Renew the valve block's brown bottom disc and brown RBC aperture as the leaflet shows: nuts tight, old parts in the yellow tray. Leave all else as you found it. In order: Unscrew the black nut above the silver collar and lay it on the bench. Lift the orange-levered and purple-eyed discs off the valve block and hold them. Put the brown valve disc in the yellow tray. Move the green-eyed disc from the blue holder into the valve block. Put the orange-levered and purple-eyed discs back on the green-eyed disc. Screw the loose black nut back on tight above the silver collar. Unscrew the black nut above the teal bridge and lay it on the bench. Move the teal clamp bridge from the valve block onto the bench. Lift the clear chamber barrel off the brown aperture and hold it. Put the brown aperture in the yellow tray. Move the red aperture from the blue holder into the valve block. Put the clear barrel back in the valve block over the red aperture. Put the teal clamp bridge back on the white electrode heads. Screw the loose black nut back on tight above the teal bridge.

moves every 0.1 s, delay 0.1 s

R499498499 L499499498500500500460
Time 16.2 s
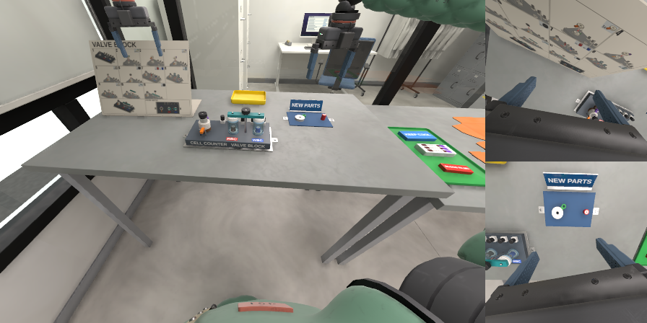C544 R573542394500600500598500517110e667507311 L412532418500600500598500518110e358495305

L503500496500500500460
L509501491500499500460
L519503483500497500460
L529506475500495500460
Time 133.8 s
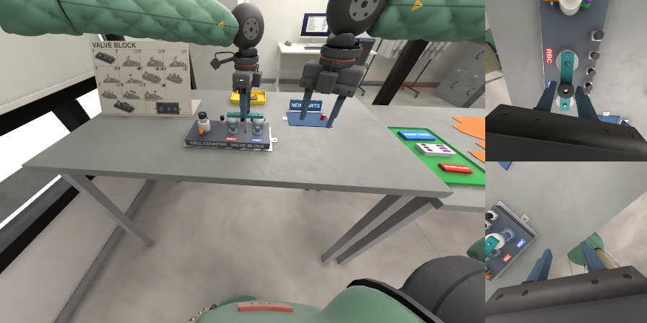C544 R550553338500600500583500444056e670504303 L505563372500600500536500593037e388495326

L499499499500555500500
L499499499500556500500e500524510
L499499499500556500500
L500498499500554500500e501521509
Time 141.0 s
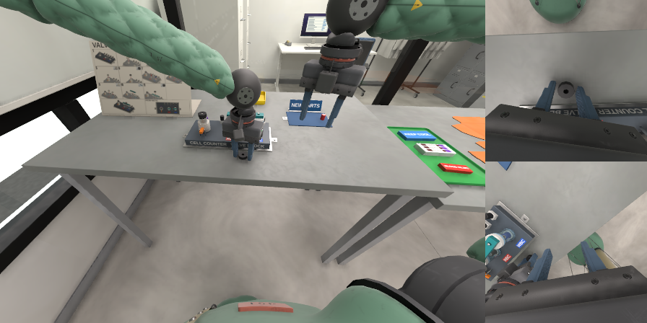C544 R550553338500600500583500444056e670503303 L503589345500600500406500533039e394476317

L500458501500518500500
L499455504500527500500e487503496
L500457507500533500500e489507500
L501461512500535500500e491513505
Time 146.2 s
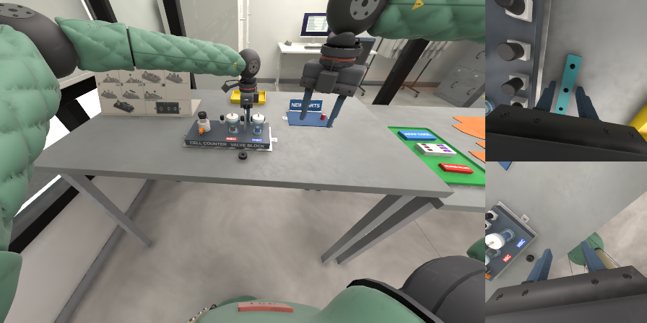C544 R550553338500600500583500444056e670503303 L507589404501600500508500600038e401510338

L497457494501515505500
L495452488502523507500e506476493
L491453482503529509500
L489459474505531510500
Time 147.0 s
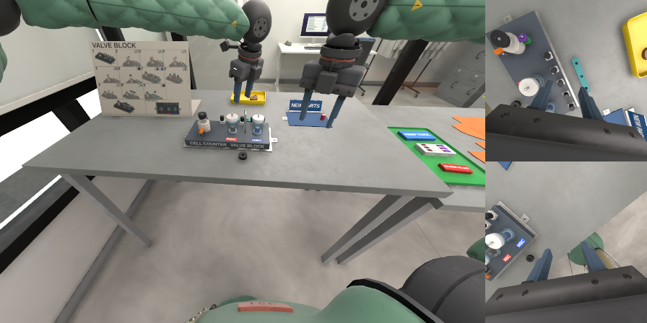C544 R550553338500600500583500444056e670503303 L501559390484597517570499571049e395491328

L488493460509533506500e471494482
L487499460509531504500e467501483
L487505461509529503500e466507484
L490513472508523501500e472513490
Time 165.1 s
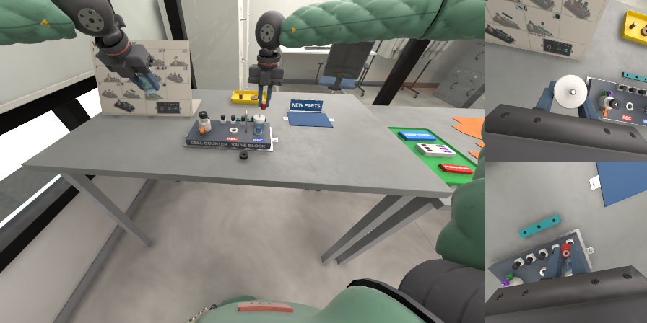C544 R518565388500600500598500479016e634496338 L428547382504586550600500493038e329507273

R457496471500493501500e467492517
R457501470500493501500e465493517
R463509474500495500500
R470516479500496500500
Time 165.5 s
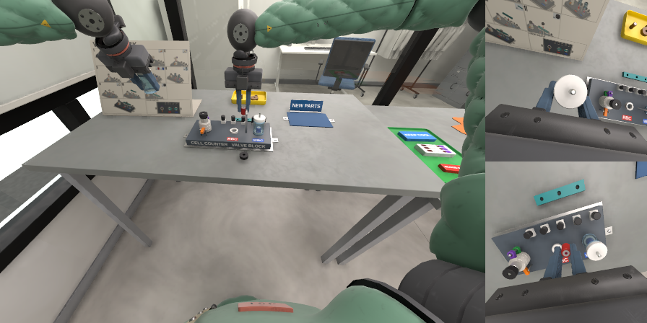C544 R502566377500600500599500489016e624492343 L428547382504586550600500493038e329507273

R482521487500497501500
R493521494500498501500e490510510
R499516497
R501508499
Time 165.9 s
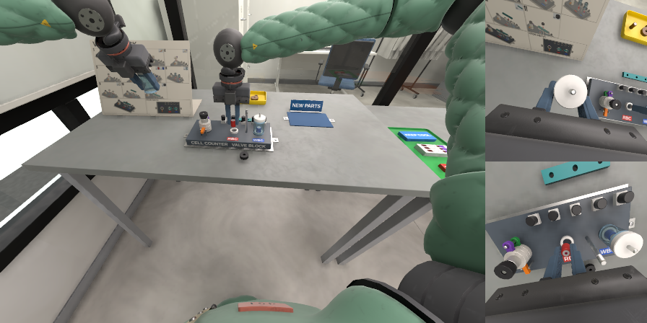C544 R495575373500600500600500492016e616493347 L428547382504586550600500493038e329506273

hold
hold
hold
hold
hold
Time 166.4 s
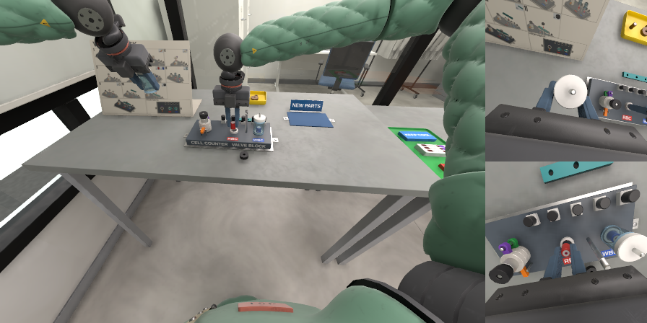C544 R495576373500600500600500492016e616494348 L428547382504586550600500493038e329507273

hold
R502499499
R503499499
R503499499
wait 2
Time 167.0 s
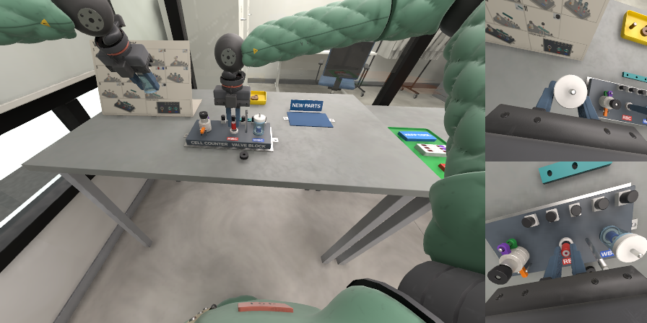C544 R495576373500600500600500492016e617494348 L428547382504586550600500493038e329507273

R501501499
R501503499
R501504499
R501504499
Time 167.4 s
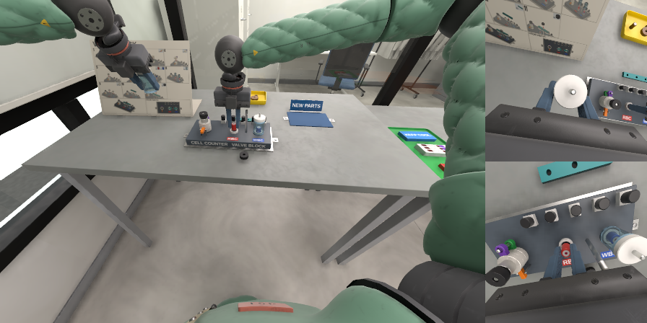C544 R495578373500600500600500492016e617495348 L428547382504586550600500493038e329507273

R501504499
R501504499
R501506499
R501507499
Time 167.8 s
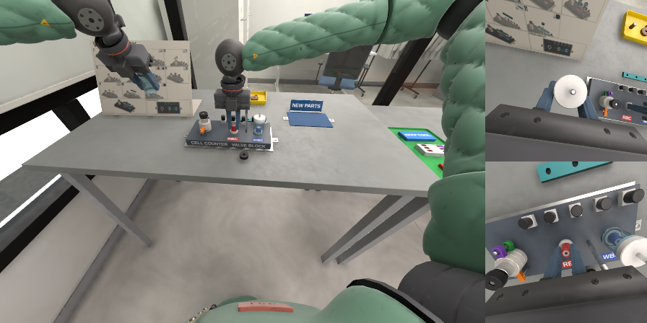C544 R495579373500600501600500492016e616496349 L428547382504586550600500493038e329507273

R501507499
R501506499
R501507499
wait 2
R501504499
R501502499
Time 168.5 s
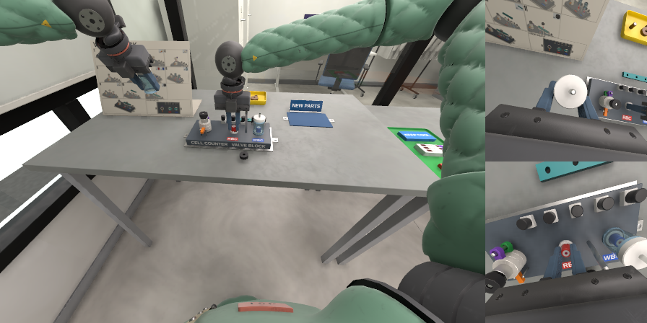C544 R495580373500600500600500492016e616497350 L428547382504586550600500493038e329507274

R501499499
R501497499e497500502
Re496499502
R501497499500500500500
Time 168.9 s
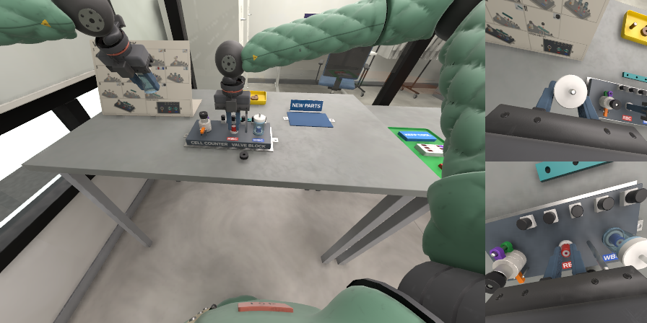C544 R495580373500600500600500492016e616496349 L428547382504586550600500493038e329507273

hold
hold
R501498499
R501499499500500500518
R501500499
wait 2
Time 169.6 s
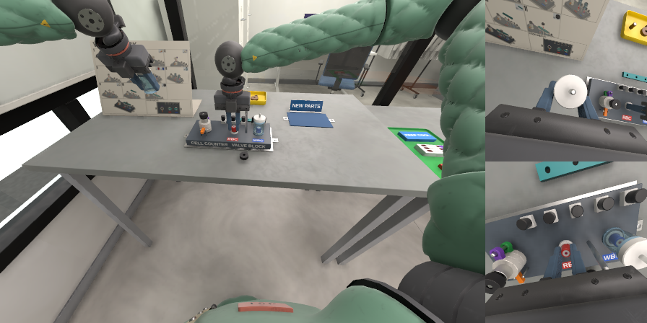C544 R495580373500600500600500492022e616496349 L428547382504586550600500493038e329507273

R501498499
R501492499
R501484499
R502473499
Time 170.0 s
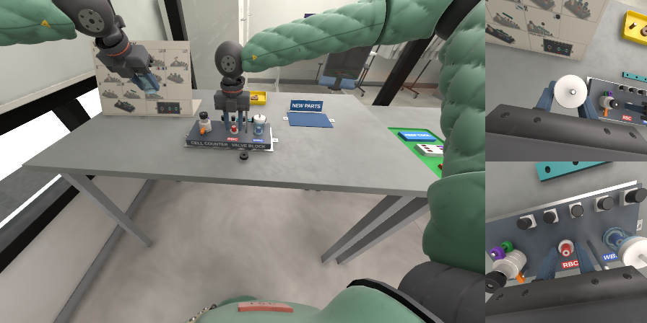C544 R495579373500600500600500492034e616496349 L428547382504586550600500493038e329507273

R503463499e501489493 L503498499
R506455499e504485490 L508500498
R510451499e508487489 L515502497
R519453498e515490486 L529505496
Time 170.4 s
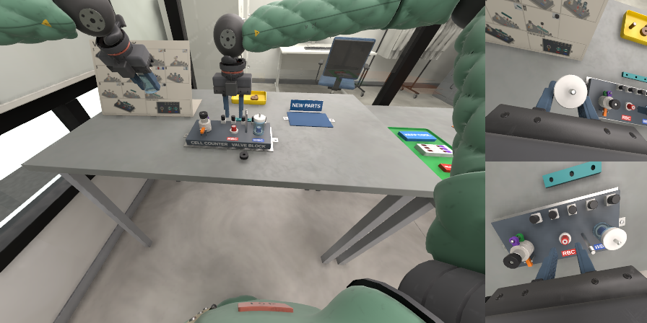C544 R497562373500600500600500492034e620488343 L430547381504586550600500493038e331506275

R528459498e521494484 L541509495
R537467497e528500483 L548511494
R544475496e533505481 L550512493
R548486495e537511480 L550512493
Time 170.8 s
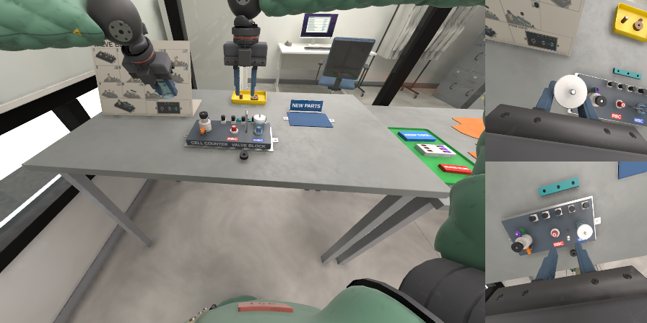C544 R507547372500600500600500492034e629486336 L445551380503586550600500493038e337502284

R550493495e539516480 L550513493
R550501495e538520480 L549513493
R549505495e537521479 L548514493
R548507495e536524479 L547514493
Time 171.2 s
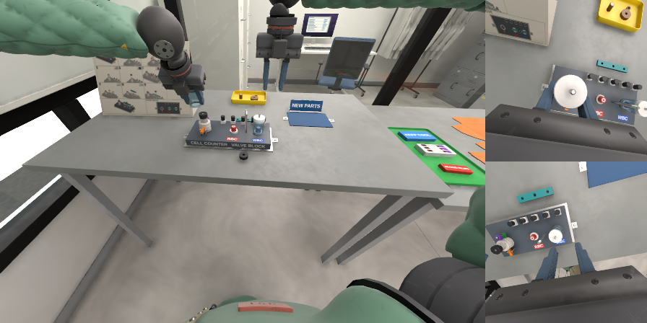C544 R528544370500600500600500492034e646492325 L466557377503586550600500493038e350498298

R548507494e534525478 L547515493
R548508494e533527477 L545518493
R545509495e530525477 L540519494
R536509496 L528519495
